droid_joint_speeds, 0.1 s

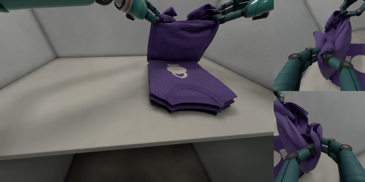R joints 58 51 -30 70 105 -32 14, 723 -223 261, 74 62 -24, 64 -56 53, 2, tips 0 -10 144, 12 10 145, -12 9 145. L joints 71 43 -55 84 -136 22 -93, 693 20 254, 74 -62 -25, -64 -56 -53, 0, tips 0 10 144, 12 -6 145, -12 -7 145. Torso joints 480. Base. Head 10 38. Camera 193 15 246, 78 14 -62, 17 -99 0

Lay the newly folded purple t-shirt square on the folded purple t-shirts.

[-0.08, 0.11, -0.01, 0.16, -0.03, -0.06, 0.02, 1.00, 0.000, 0.000, 0.000, 0.000, 0.000, 0.000, 0.000, 0.000, 0.000, -0.07, 0.05, -0.01, 0.14, -0.11, 0.02, -0.05, 1.00, 0.000, 0.000, 0.000, 0.000, 0.000, 0.000, 0.000, 0.000, 0.000, 0.000, 0.000, 0.000, 0.00, 0.00, 0.00]
